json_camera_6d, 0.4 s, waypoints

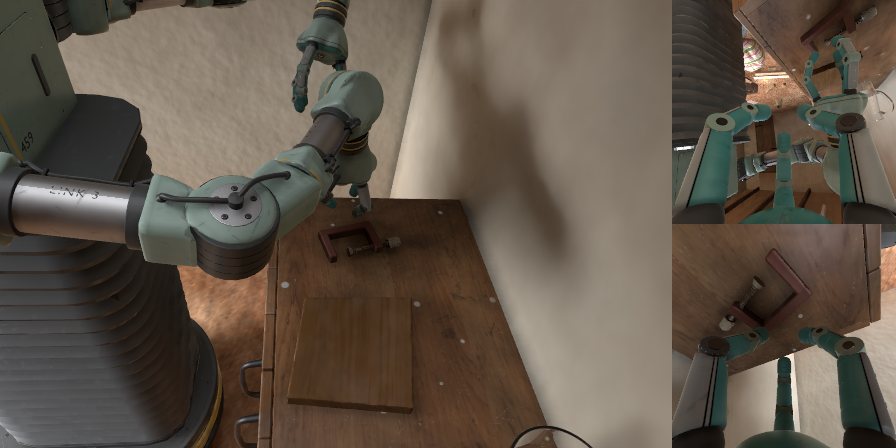R 22 -43 846, 0 58 81, -55 -68 49, 39, tips 0 -28 147, 24 14 147, -23 14 147. L -48 -219 817, -23 97 -1, 95 23 19, 35, tips 0 26 147, 22 -13 147, -22 -13 147. Camera 647, 8 -71 -70
{"right": {"position": [0.022, -0.043, 0.846], "rotation": [-0.834, 0.451, -0.319, -0.552, -0.677, 0.487], "gripper": 0.039, "thumb": [0.000, -0.028, 0.147], "index": [0.024, 0.014, 0.147], "middle": [-0.023, 0.014, 0.147]}, "left": {"position": [-0.048, -0.219, 0.817], "rotation": [-0.188, -0.037, 0.982, 0.955, 0.228, 0.191], "gripper": 0.035, "thumb": [0.000, 0.026, 0.147], "index": [0.022, -0.013, 0.147], "middle": [-0.022, -0.013, 0.147]}}

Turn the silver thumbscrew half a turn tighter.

{"right": {"position": [0.026, -0.030, 0.867], "rotation": [-0.933, 0.197, -0.303, -0.353, -0.675, 0.648], "gripper": 0.042, "thumb": [0.000, -0.029, 0.147], "index": [0.025, 0.015, 0.147], "middle": [-0.025, 0.015, 0.147]}, "left": {"position": [-0.048, -0.219, 0.818], "rotation": [-0.187, -0.037, 0.982, 0.955, 0.228, 0.191], "gripper": 0.035, "thumb": [0.000, 0.026, 0.147], "index": [0.022, -0.013, 0.147], "middle": [-0.022, -0.013, 0.147]}}
